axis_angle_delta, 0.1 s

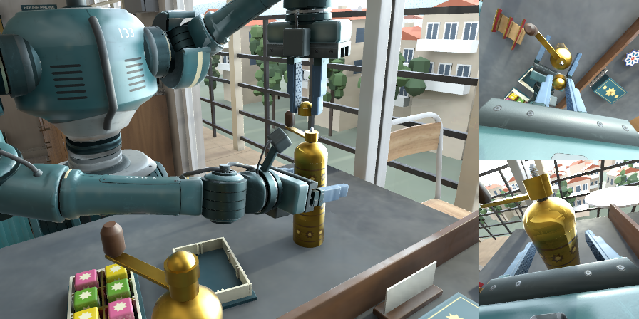R 481 231 109, -7 97 -21, 100 7 1, 92. L 491 190 253, -1 1 -100, 95 31 0, 25. Base. Camera 879 -215 382, -76 54 -36, 59 80 -4

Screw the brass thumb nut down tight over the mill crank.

right position: 0.0 0.0 0.0; gripper: 5.4
left position: 0.0 0.0 0.0; gripper: 1.2
base: 0.0 0.0 0.0
